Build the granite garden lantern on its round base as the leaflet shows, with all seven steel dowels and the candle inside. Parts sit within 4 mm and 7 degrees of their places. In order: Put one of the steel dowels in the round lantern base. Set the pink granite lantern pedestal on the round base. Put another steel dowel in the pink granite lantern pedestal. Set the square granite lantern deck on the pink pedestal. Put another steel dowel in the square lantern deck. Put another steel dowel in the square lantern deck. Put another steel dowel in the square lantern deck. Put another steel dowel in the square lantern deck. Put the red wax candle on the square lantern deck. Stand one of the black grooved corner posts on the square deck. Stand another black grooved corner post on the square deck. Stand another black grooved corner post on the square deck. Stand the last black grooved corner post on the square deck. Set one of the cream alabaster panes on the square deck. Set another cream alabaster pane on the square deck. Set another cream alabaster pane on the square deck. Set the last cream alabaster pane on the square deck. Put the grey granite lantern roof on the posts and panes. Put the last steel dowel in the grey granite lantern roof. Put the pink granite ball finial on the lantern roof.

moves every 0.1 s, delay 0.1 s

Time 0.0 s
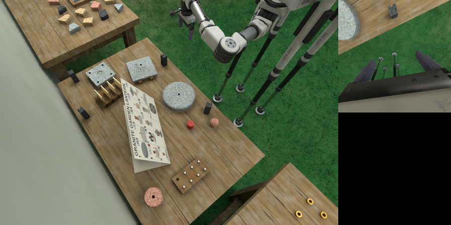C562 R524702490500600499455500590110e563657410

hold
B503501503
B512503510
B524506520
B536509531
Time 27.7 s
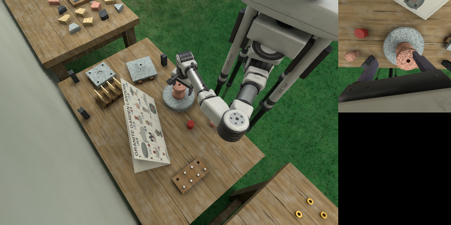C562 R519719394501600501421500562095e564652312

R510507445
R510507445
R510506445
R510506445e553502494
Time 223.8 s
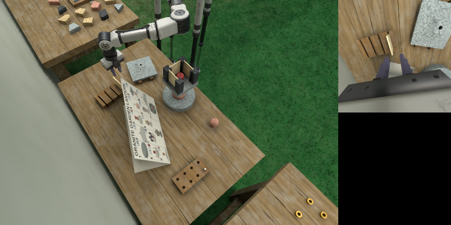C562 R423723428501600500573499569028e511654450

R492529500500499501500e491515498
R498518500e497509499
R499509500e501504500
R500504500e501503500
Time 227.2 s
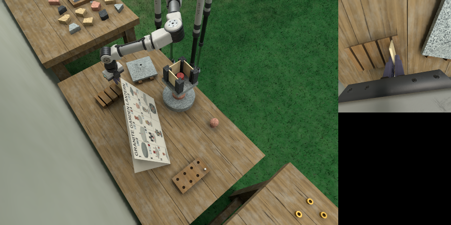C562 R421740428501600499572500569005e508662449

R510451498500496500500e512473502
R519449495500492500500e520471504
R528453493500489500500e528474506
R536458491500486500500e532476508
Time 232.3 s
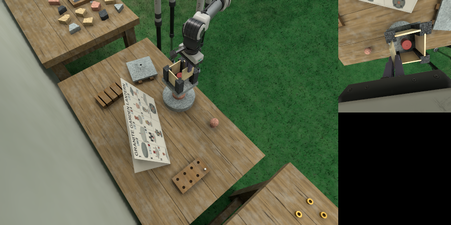C562 R523685402500600501438499578004e566632481

R500530500e504513498
R501529500e504512499
R501526500
R500519499
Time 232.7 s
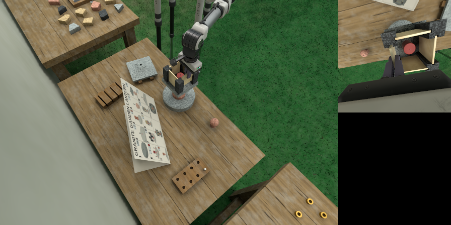C562 R523696402500600502438499578004e567638481

R500511500
hold
hold
hold
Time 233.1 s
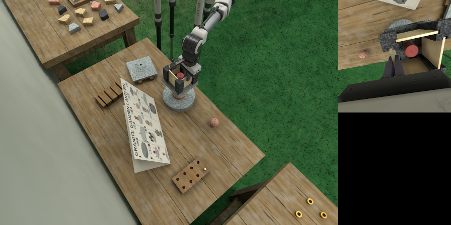C562 R523699402500600502438499578004e568639480

R500499500500500500540
R500498500500500500540
R500498500500500500540
R500499500500500500540
R500500500500500500540
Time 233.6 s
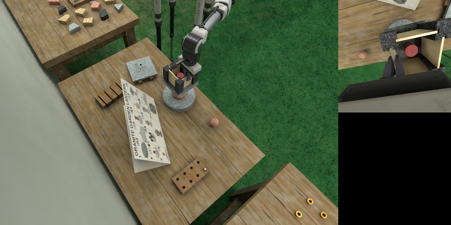C562 R523699402500600502438499578021e568639480

R500499500500500500540
R500492500500500500540
R500482500500500500540
R500470500500500500540e496485502
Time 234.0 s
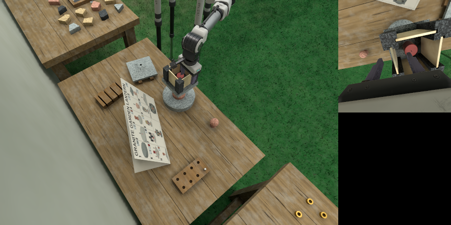C562 R523696402500600502438499578079e567638481

R500464500500500500530e494481502
R500466500
R499475500
R500486500
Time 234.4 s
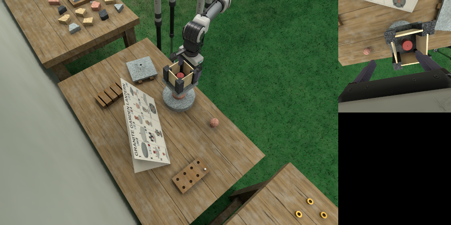C562 R523683402500600502438499578109e565632481

hold
hold
hold
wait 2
B499503502
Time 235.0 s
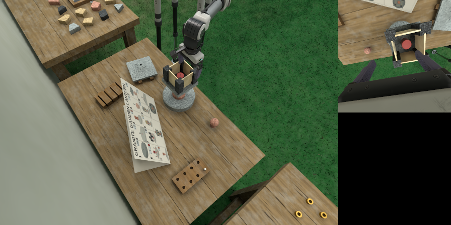C562 R523682402500600502438499578109e565631481

B498508505
B496515509
B494521513
B493527516
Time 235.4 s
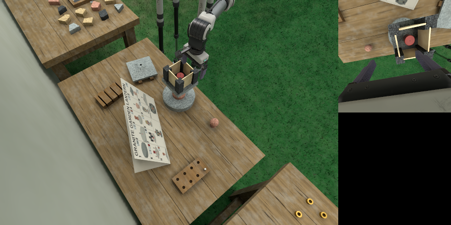C562 R533682401500600502436499577109e573631481

B491531519
B490535521
B489539524
B488542526
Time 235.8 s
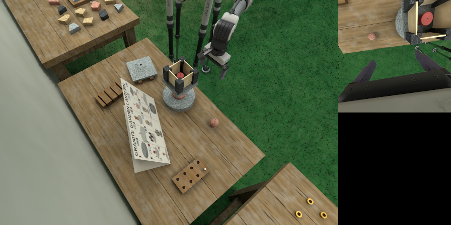C562 R558681400500600502432499573109e593631482

B487544527
B487545528
B487545528
B487545527
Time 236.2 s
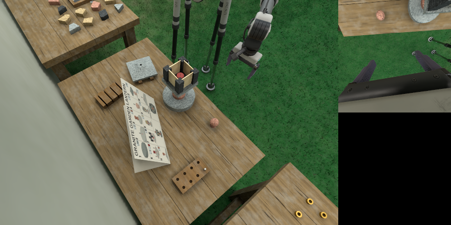C562 R591682401500600502426499567109e620631486

B487543526
B488540525
B489537523
B491533520
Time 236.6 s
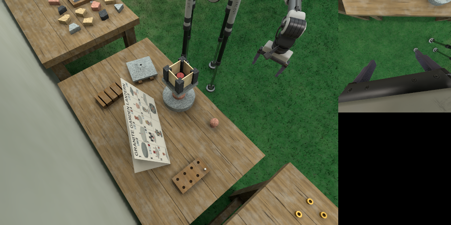C562 R622682404500600502422499562109e644631491

B492528517
B494522514
B495517510
B497511507
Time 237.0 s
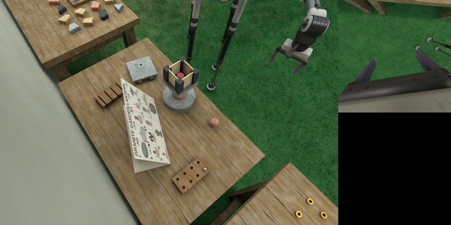C562 R639682407500600502419499559109e659631495

hold
hold
hold
hold
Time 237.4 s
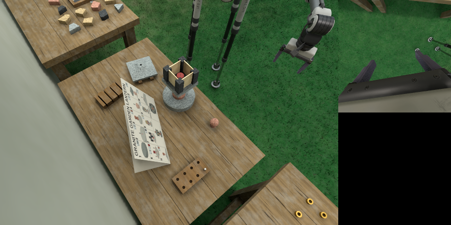C562 R641682407500600502419499558109e660631495

hold
B500500501
B499496510
B498489527
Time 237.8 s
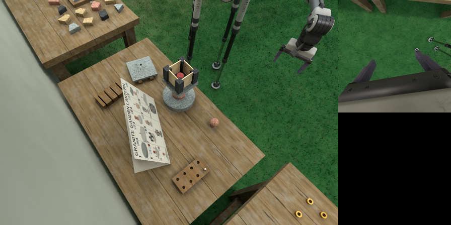C562 R642682408500600502418499558109e660631496

B497482546
B497477558
B497475562
B497477559
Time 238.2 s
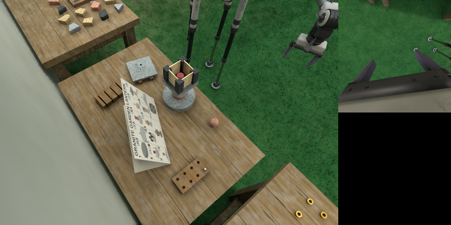C562 R661682419500600502411499545109e666631509

B497482547
B498489529
hold
hold
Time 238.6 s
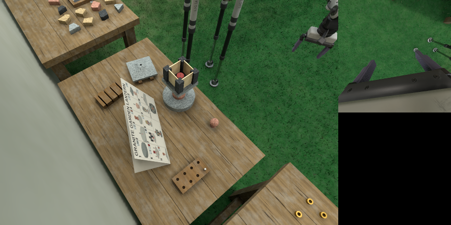C562 R672681428499600501407499537109e668631517

hold
hold
hold
R489500498500503501500
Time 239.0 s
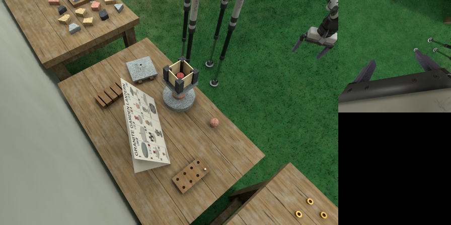C562 R671682427499600502407499537109e668631517

R477501496501506503500
R461502493501511505500e498502490
R451502492501513506500e497502486
R443501491501515506500e496503483
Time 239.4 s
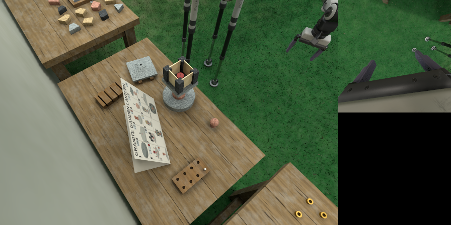C562 R658682425494600503413493549109e668632514

R440501492502516507500e495505479
R439502494502517507500e495506478
R439502497502518507500e494506478
R439502500502518507500e494506479
